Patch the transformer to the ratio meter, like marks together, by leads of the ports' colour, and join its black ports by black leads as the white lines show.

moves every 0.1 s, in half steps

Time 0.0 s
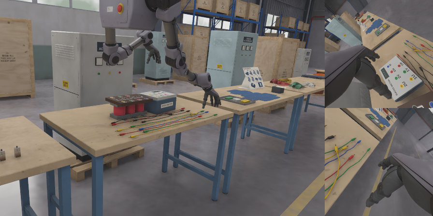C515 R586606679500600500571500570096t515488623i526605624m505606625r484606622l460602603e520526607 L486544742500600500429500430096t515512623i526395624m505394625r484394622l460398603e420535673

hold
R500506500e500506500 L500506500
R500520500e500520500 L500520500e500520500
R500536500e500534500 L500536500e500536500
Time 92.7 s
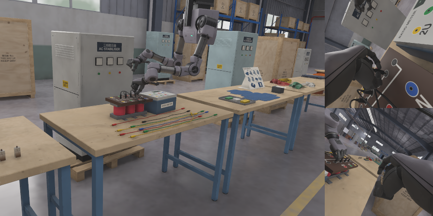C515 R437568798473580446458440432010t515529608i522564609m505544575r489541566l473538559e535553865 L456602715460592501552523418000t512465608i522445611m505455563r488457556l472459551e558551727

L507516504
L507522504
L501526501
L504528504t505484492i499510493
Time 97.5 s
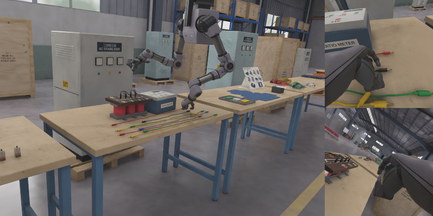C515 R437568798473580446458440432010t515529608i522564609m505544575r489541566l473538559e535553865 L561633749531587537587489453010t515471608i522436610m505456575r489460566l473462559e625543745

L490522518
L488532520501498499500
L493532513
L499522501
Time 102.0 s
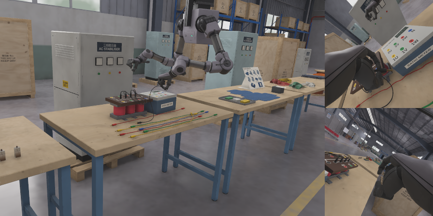C515 R437568798473580446458440432010t515529608i522564609m505544575r489541566l473538559e535553865 L504586703476597503570520432001t515466608i522446609m505455562r488457555l472459551e610539701

L427476465481514535500t502489495i499509494
L430482476481512535500t502494497i500505497
L431488489480512536500
L433494503480512536500
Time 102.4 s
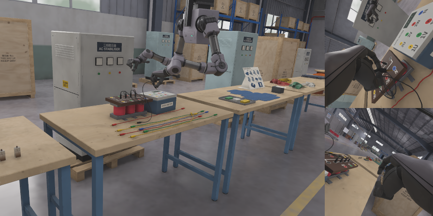C515 R437568798473580446458440432010t515529608i522564609m505544575r489541566l473538559e535553865 L489582698455589495559525423001t514466608i522446609m505455562r488457555l472459551e601543702

L435498519481512535500t502494498
L432504536481514535500
L430512554480514534500
L432522568484510529500
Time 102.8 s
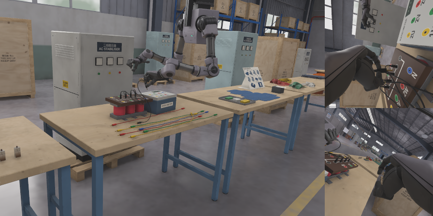C515 R437568798473580446458440432010t515529608i522564609m505544575r489541566l473538559e535553865 L474583705432573489544527414001t515466608i522446609m505455562r488457555l472459551e590551716

L442528575490506521500
L452534569493504513500
L462538559
L475540541t502493497
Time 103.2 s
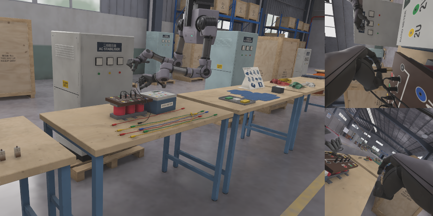C515 R437568798473580446458440432010t515529608i522564609m505544575r489541566l473538559e535553865 L462591721425564487538527411001t515466608i522446609m505455562r488457555l472459551e580555734

L488536522t502492496i500507496
L497526511t502493497i500505497
L499510504t502494497
hold
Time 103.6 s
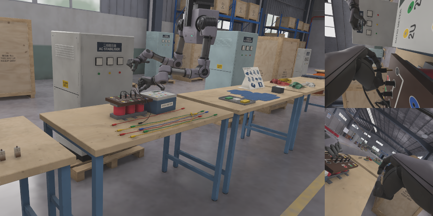C515 R437568798473580446458440432010t515529608i522564609m505544575r489541566l473538559e535553865 L461595723425565487538527411001t515466608i522446609m505455562r488457555l472459551e578555737

hold
Lt501494498
hold
hold
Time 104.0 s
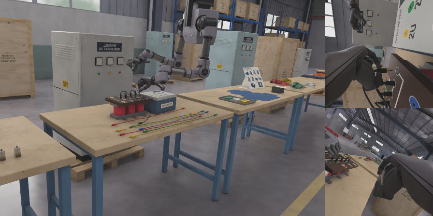C515 R437568798473580446458440432010t515529608i522564609m505544575r489541566l473538559e535553865 L461595723425565487538527411001t515466608i522446609m505455562r488457555l472459551e578555737

hold
L501510496
L504518493
L501516496
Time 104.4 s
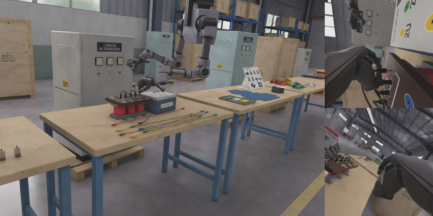C515 R437568798473580446458440432010t515529608i522564609m505544575r489541566l473538559e535553865 L461597722425565487538527411001t515466608i522446609m505455562r488457555l472459551e578555736

L497510500
L496504501
L496502501
L496502501
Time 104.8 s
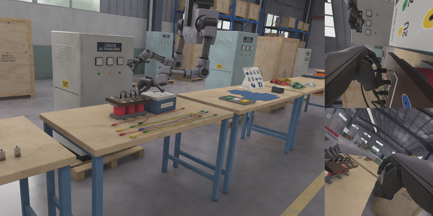C515 R437568798473580446458440432010t515529608i522564609m505544575r489541566l473538559e535553865 L460598722425565487538527411001t515466608i522446609m505455562r488457555l472459551e577555736

L496504501
L500504500
L504504499
L508504500
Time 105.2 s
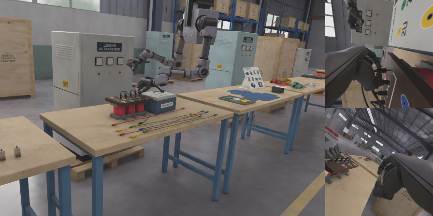C515 R437568798473580446458440432010t515529608i522564609m505544575r489541566l473538559e535553865 L460599722425565487538527411001t515466608i522446609m505455562r488457555l472459551e577555736

L510502502
L508500500
hold
hold
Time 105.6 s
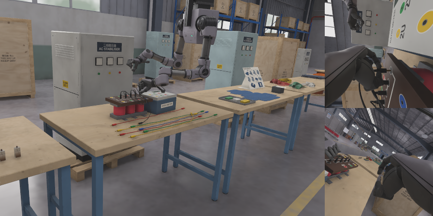C515 R437568798473580446458440432010t515529608i522564609m505544575r489541566l473538559e535553865 L462599723425565487538527411001t514466608i522445609m505455562r488457555l472459551e578555736

hold
hold
L504500501500500497500t502493497i500506497
L508500503501500496500t502492496
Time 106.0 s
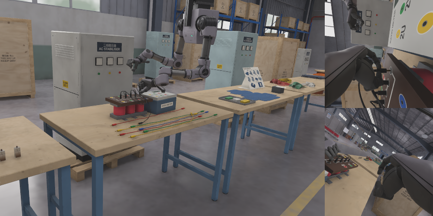C515 R437568798473580446458440432010t515529608i522564609m505544575r489541566l473538559e535553865 L462599723426566487538526411001t515466608i522445609m505455562r488457555l472459551e578555736

L508500503503500494500t502491496i499508496
L506502500504500490500
L503504500506500486500
L500506500507500482500
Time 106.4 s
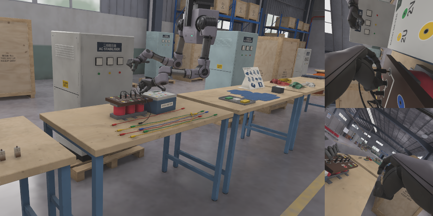C515 R437568798473580446458440432010t515529608i522564609m505544575r489541566l473538559e535553865 L463600723431572490541526412001t514466608i522445609m505455562r488457555l472459551e578555736

L500508500509498478500
L500508500512498475500t503490496i499509495r500500501
L501506501513498471500t503488495i499511494
L499504501515498469500t504486494i499513492
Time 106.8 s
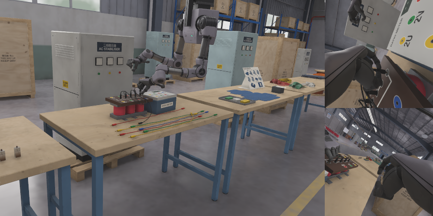C515 R437568798473580446458440432010t515529608i522564609m505544575r489541566l473538559e535553865 L464601723447584496547525415001t513466608i522445610m505455562r488457556l472459551e572555736

L499504501515498469500t503491496i499509495
L500504500513498471500t504490496i499510494
L504508501509498480500t505488495i499512493
L507514502t505486494i499514491
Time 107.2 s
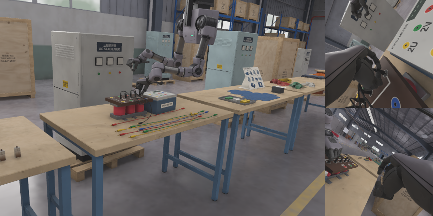C515 R437568798473580446458440432010t515529608i522564609m505544575r489541566l473538559e535553865 L464602723462592502552523418000t513465608i522445611m505455562r488457556l472459551e565554734

L508520503500500497500t505484493i499515490
L507524502t505483491i499517488
L507528502t505482490i498519487m500500501
L510528502
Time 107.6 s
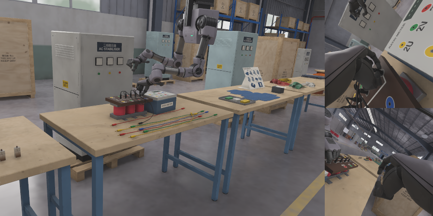C515 R437568798473580446458440432010t515529608i522564609m505544575r489541566l473538559e535553865 L465605723462593502552523418000t511464607i521446610m505454562r488457556l472459551e566554734

L510528502
Lt507482491i499510493
L506524503t507480491i499510494
Li499510493
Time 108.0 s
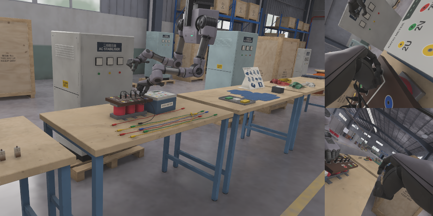C515 R437568798473580446458440432010t515529608i522564609m505544575r489541566l473538559e535553865 L466605723462592501552523418000t511462607i521457606m505453562r488457556l472459551e567554734

Lt507480490i499510492
Li499510491
L501502504500500500500t507480490m500502500
hold
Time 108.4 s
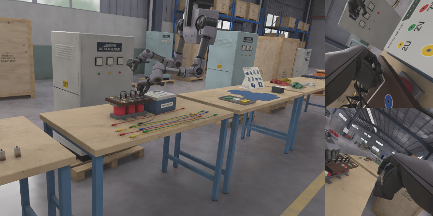C515 R437568798473580446458440432010t515529608i522564609m505544575r489541566l473538559e535553865 L466605723462592501552522418000t511460607i520458606m505453563r488457556l472459551e567554734

L499502504
Li499509492
Lt508482490
hold
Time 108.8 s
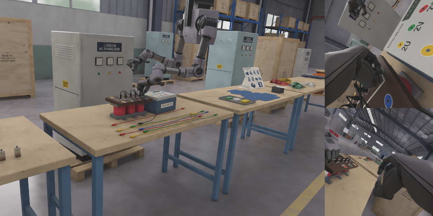C515 R437568798473580446458440432010t515529608i522564609m505544575r489541566l473538559e535553865 L466605723462593501553522418000t510459608i520459605m505454563r488457556l472459551e567554734

hold
Lt508482489
hold
hold
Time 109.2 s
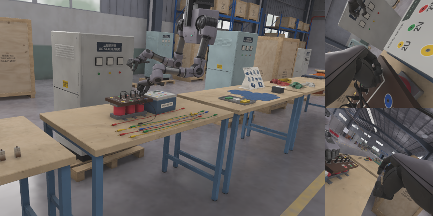C515 R437568798473580446458440432010t515529608i522564609m505544575r489541566l473538559e535553865 L466605723462593501553522418000t510458608i520461604m505454563r488457556l472459551e567554734

hold
hold
hold
hold
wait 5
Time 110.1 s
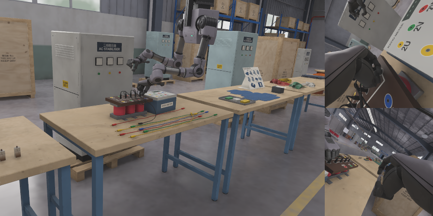C515 R437568798473580446458440432010t515529608i522564609m505544575r489541566l473538559e535553865 L466605723462593501553522418000t510458608i520461604m505454563r488457556l472459551e567554734

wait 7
Lt507487492i500501497m500501501r500501501l500501501
Lt506499498i501489503m500501504r500501505l500501504
Lt504510501i502478506m500502506r500503509l501503506
Lt504513502i502478506m500502509r500502508l501502506
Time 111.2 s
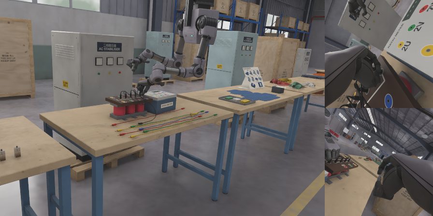C515 R437568798473580446458440432010t515529608i522564609m505544575r489541566l473538559e535553865 L466604723462592501552523418000t511459607i521454604m505455566r488459560l473461554e567554734

Lm500501509r500501507l500501505
Lt502506500m500500509r500500505l500500503
Lm500499508r500500504
Lm500498508
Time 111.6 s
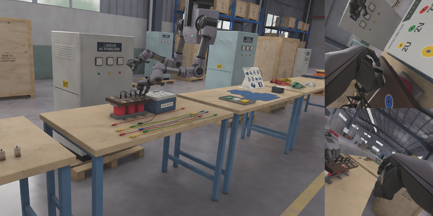C515 R437568798474580446458440432010t515529608i522564609m505544575r489541566l473538559e535553865 L466604723461592501552523418008t515471608i522437609m505458571r489460567l473462559e567554734

Lm500498507
Lm500498507
Lr500499500
Lm500497507
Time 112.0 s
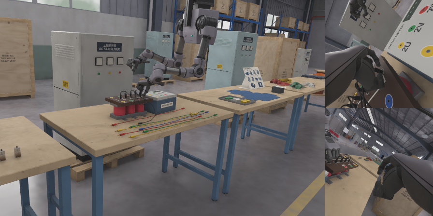C515 R437568798474580446458440432010t515529608i522564609m505544575r489541566l473538559e535553865 L466604723461592502552523418009t516471608i522437609m505458573r489460568l473462559e567554734

L494500506499500501500r500499499
L493490507499500504500m500496507r500500499
R499500501 L491488508497502508500
L493488504497502511500m500498503
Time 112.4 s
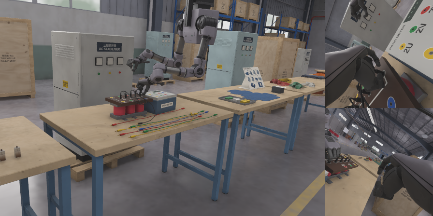C515 R437568798473580446458440432010t515529608i522564609m505544575r489541566l473538559e535553865 L466602724458591501551524418010t516471608i522437609m505455578r489460567l473462559e568554735

L494492503497502511500m500499501r500500499
L496496501498502510500m500500499
L497498503m500502496
Lm500502495
